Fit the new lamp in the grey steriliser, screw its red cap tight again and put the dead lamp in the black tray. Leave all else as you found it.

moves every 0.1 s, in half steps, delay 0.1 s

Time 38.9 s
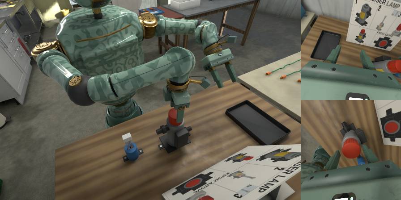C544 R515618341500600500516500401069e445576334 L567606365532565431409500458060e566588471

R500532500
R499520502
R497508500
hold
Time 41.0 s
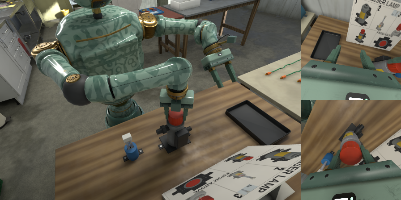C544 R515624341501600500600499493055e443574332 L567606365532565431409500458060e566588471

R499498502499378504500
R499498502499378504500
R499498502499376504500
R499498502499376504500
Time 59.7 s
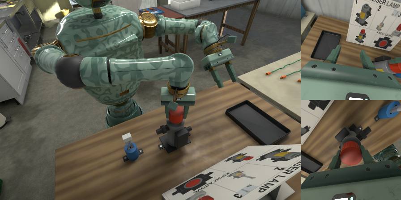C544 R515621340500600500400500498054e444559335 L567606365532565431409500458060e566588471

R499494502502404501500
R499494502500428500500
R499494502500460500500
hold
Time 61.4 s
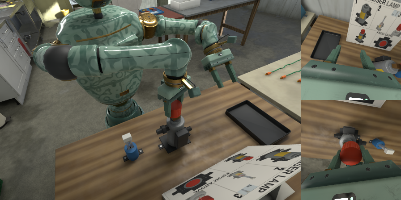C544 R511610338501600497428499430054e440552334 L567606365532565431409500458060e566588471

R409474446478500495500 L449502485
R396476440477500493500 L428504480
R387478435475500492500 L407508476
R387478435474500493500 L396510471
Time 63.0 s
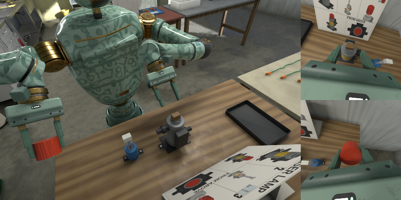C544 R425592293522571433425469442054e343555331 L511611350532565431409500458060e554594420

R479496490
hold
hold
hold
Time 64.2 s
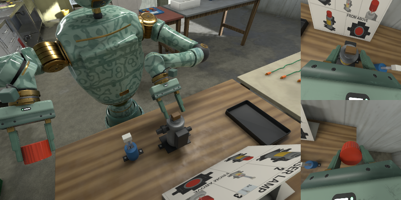C544 R421591291521568430424467444054e338561333 L514621342532565431409500458060e553600422

L502504494500500500500
L501500498
hold
L500500500500500500460
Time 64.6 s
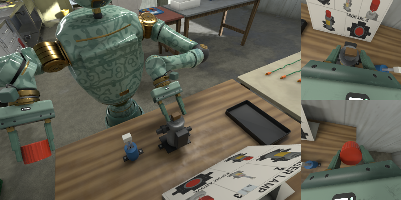C544 R421591291521568430424467444054e338561334 L515622341532565431409500458060e553601422

L499500502500500500460
L499500502500500500460
L499498502500500500490
L500498500500500500490
L500498500500500500490
hold
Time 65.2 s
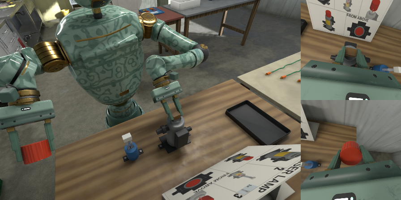C544 R421591291521568430424467444054e338561334 L515622341532565431409500458032e553601422

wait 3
L500500503
hold
L499494502
L499488502
L500474500
L500458500
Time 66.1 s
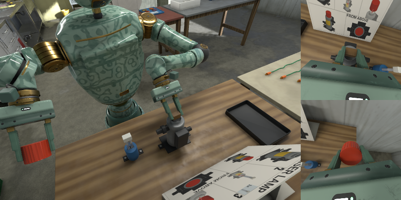C544 R421591291521568430424467444054e338561334 L515621341532565431409500458032e553601422

L499438502
L499422502
L499412502
L499410502
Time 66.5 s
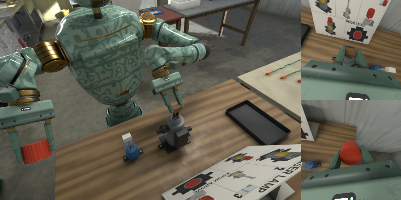C544 R421591291521568430424467444054e338561334 L515610341532565431409500458032e554594419

L500412500
L502420501499498502500
L509434505496494507500
L521450510495488515500
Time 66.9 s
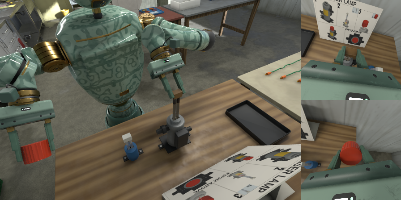C544 R421591291521568430424467444054e338561334 L515592341532565431409500458032e554580416

L541472517491478526500e519496530
L560494522486468538500e526520546
L576516528484458549500
L586528532480450557500
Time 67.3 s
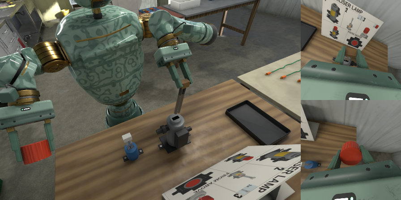C544 R421591291521568430424467444054e338562334 L523586344530567432418481445032e558578422

L591538536480448557500
L592544537482446558500
L592548537482446558500
L591552536483446557500
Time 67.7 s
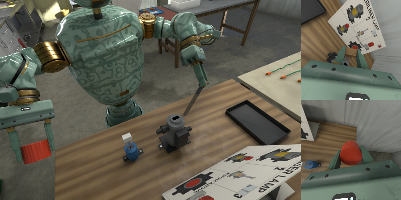C544 R421591291521568430424467444054e338562334 L541593351526570434459446427032e564587440

L591558536486446556500
L592562537486444556500
L592564540486442556500e494528574
L591566539486442556500
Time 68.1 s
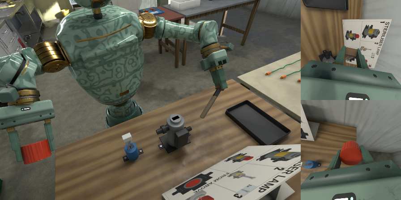C544 R421591291521568430424467444054e338562334 L560605358522573436515432428032e566593457

L589568537487444555500
L591570539487442555500
L591572539488442553500
L589574537488442553500
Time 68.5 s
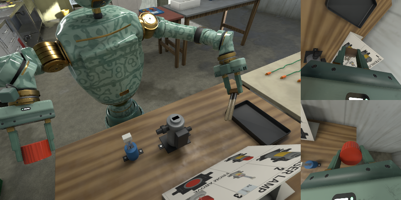C544 R421591291521569430424467444054e338561334 L579620365518576438568444452032e564597469

L589576537490440555500
L586574538491442553500
L578568535492448546500
L565558529496454539500
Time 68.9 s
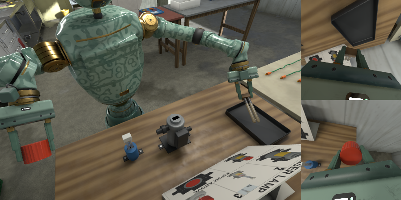C544 R421591291521568430424467444054e338561334 L598636373514578439597477492032e562600472

L546540521498466527500
L529524512498478517500
L513510506499490507500
L503502503
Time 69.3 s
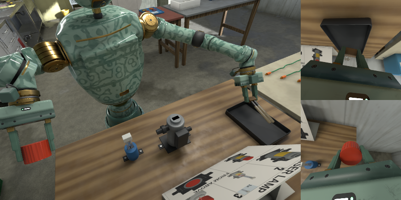C544 R421591291521568430424467444054e338561334 L609645377512580441598499518032e562603470

hold
hold
L500498500499500502500
hold
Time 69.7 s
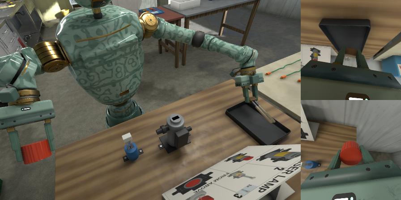C544 R421591291521568430424467444054e338561334 L610646377512580441598499519032e562603469

hold
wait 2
L499502492
L500506482
L501512472
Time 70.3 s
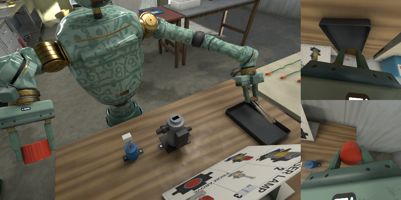C544 R421591291521568430424467444054e338561334 L610646377511580440598500519032e562603469

L502514467
L504512471
L501510477
L500504487
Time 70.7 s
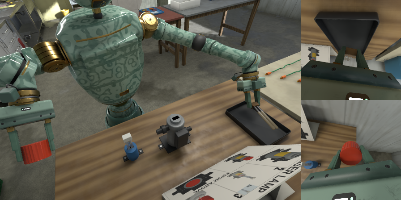C544 R421591291521568430424467444054e338561334 L610649370511580440598501519032e561605462

hold
hold
hold
hold
L498506506
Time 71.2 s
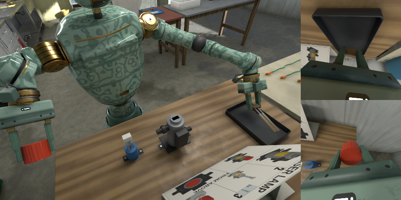C544 R421591291521568430424467444054e338561334 L610649369511580440598500519032e561606460

L494512513
L491524519
L490534521
L493540518
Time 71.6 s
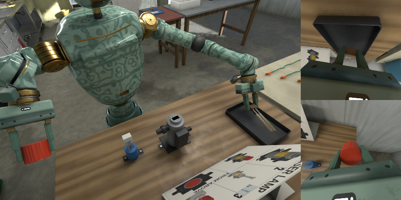C544 R421591291521568430424467444054e338561334 L609653371511579440598500519032e561607462

L494542513
L496538507
L499528504
L502516501
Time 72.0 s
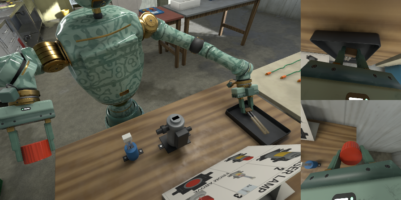C544 R421591291521568430424467444054e338561334 L608661374511579440598501519032e559610464

L500508500501500498516
hold
hold
hold
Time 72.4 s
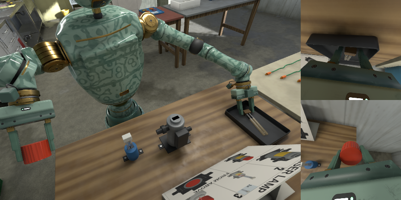C544 R421591291521568430424467444054e338561334 L608663374512580441598500519048e559611464

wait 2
L499492502
L499482502
L500466503
L497454503498502499500
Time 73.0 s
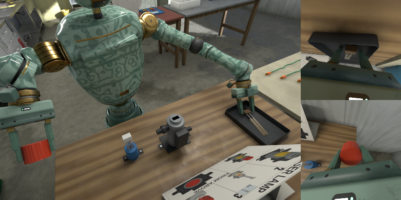C544 R421591291521568430424467444054e338561334 L608661374512580441598500519048e559610464

L489444504500506497500
L474438499501510493500
L455438491502520483500
L433444482502530473512
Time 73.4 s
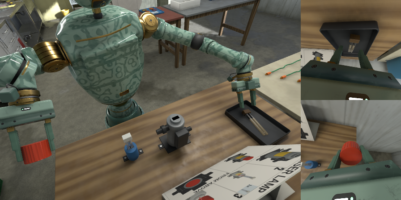C544 R421591291521568430424467444054e338561334 L605649374512579440599495514048e561606468

L412450474504540464500
L396454468506546460500
L387456466507550456500
L385458465507550456500
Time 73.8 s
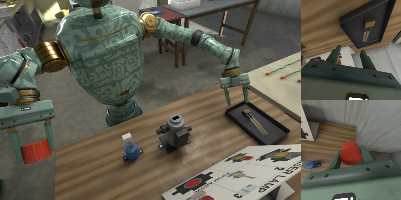C544 R421591291521568430424467444054e338561333 L586639369516577439594469485060e561603473

L384458463507550456500
L384458463509550455500
L383458465511550454500
L383458465509550453500
